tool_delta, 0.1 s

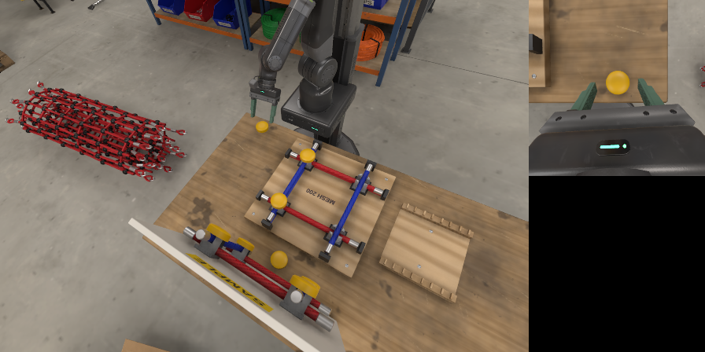R -102 762 733, -23 87 -43, -88 0 48, 76. Base. Camera 817, -10 85 51, 99 12 0

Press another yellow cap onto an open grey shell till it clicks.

R498501501500500500500 B500500500
